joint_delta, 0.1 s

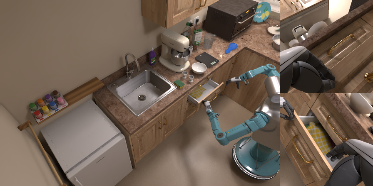R joints 109 38 -75 120 64 -84 59, 558 -86 839, -2 -1 -100, 93 37 -2, 96, tips 15 -12 123, 21 105 124, 4 106 125. L joints 53 53 -63 102 107 28 -51, 667 196 704, 76 -32 -56, -52 21 -83, 0, tips 15 -41 124, 21 -51 125, 4 -47 124. Torso joints 84. Base. Camera 4 1466 2399, 54 -38 -75, -63 -78 -6

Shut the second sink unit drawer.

R500500500499500501499500t500500500i500500500m500500500 L522464504453519493482501t500497499i500502499m500498501 B500500500
